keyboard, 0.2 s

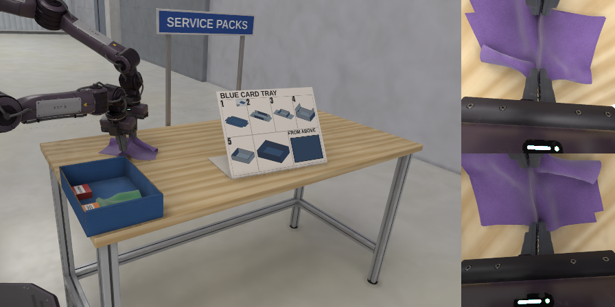R -356 492 1230, 5 97 26, 99 -1 -17, 2. L -343 474 1320, 0 100 0, -98 0 19, 2. Base. Camera 533, 2 37 93, 100 -7 0

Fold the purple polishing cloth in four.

R> d3 r3 i1 e1 z40 L> x2
